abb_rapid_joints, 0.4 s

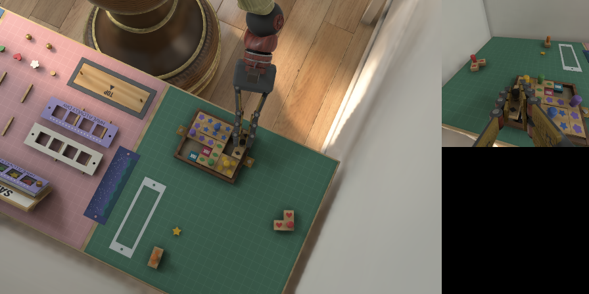R joints -70 5 92 50 -97 47 -39, 433 518 73, 83 17 -53, 20 -98 0, 14. Torso joints 262. Base. Camera 735 573 1310, -21 -8 -98, -37 93 1
MoveAbsJ [-70.0,5.1,91.7,50.3,-97.4,46.9,-39.0], vmax, fine, tool0;
g_MoveTo 14.2;
Set_torso [262.4];
Set_base [0.0,0.0,0.0];

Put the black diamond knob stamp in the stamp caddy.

MoveAbsJ [-70.0,7.4,92.1,48.7,-98.4,46.9,-37.7], vmax, fine, tool0;
g_MoveTo 0.1;
Set_base [0.1,-0.2,0.0];
